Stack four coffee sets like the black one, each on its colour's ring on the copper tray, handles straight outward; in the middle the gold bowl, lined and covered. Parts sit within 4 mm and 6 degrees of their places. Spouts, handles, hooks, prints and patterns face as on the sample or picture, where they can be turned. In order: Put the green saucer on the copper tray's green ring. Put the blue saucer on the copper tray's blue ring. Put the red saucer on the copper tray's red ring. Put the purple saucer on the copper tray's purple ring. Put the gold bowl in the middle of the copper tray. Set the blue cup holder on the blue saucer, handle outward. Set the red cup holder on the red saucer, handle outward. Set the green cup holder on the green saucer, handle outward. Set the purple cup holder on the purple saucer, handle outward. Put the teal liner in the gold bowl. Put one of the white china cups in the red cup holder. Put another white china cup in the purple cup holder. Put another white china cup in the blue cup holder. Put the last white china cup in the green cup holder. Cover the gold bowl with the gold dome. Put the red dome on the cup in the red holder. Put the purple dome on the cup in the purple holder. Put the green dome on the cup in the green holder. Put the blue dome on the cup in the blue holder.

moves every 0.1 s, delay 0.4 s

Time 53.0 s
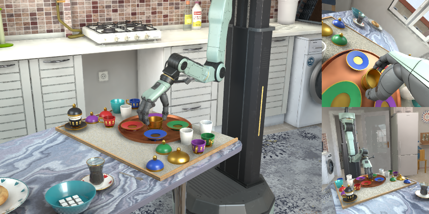C519 R497654653499600499415499448073t520510649i531602650m508602650r487551570e570625739

R500489500
R499484502
R495482512500501500500r500500501
R490484524500502500500t500502500i500497500m500498500
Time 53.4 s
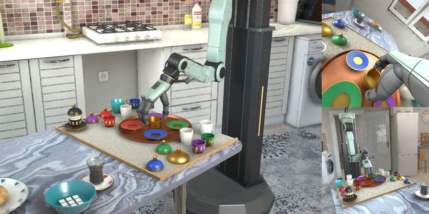C519 R497653653499600499415499448075t520509649i531603650m508603650r487549578e569625739

R486489536500503500500t500505500i500494500m500495500
R483495544501503500500
R482498546501503500500t499505500i500495500m500495500
R482499546500503500500t499504500m500496500
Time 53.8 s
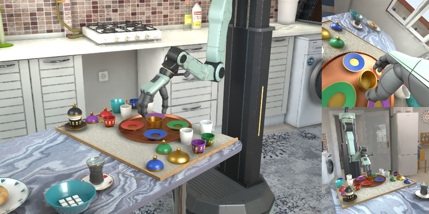C519 R495645658499600499414498449075t520509649i531602650m508603650r487549580e569625739

R482500546500503500500t500504500
R482501546501503500500i499498500r500500499
R482502546501503500500t501506500i499496500m500497500r500500497
R482502546501504500500t500499500i499500500m500500501r500499500
